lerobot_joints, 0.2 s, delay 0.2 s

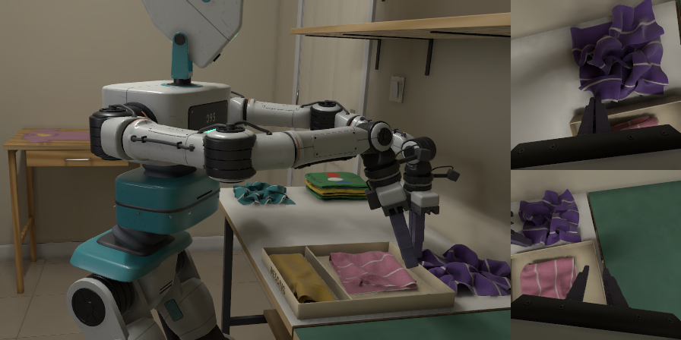R joints 91 19 -87 71 -103 76 -142, 640 -71 111, 36 10 -93, 27 -96 0, 33. L joints 91 15 -101 47 93 -80 64, 640 173 33, 8 5 -100, 52 -85 0, 2. Torso joints 302. Base. Camera 701 -1104 513, -35 91 -23, 93 37 5
{"right_j1.pos": 91.3, "right_j2.pos": 18.8, "right_j3.pos": -87.4, "right_j4.pos": 71.4, "right_j5.pos": -103.3, "right_j6.pos": 75.9, "right_j7.pos": -141.5, "right_grip.pos": 26, "left_j1.pos": 90.6, "left_j2.pos": 14.6, "left_j3.pos": -100.7, "left_j4.pos": 46.7, "left_j5.pos": 92.9, "left_j6.pos": -80.2, "left_j7.pos": 63.7, "left_grip.pos": 2, "t1.pos": 302.5, "forward.pos": 0.0, "left.pos": 0.0, "turn_left.pos": 0.0}

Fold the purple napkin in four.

{"right_j1.pos": 91.3, "right_j2.pos": 18.6, "right_j3.pos": -87.4, "right_j4.pos": 71.3, "right_j5.pos": -103.3, "right_j6.pos": 75.9, "right_j7.pos": -141.5, "right_grip.pos": 26, "left_j1.pos": 90.6, "left_j2.pos": 14.8, "left_j3.pos": -100.7, "left_j4.pos": 46.9, "left_j5.pos": 92.9, "left_j6.pos": -80.2, "left_j7.pos": 63.7, "left_grip.pos": 0, "t1.pos": 302.5, "forward.pos": 0.0, "left.pos": 0.0, "turn_left.pos": 7.9}
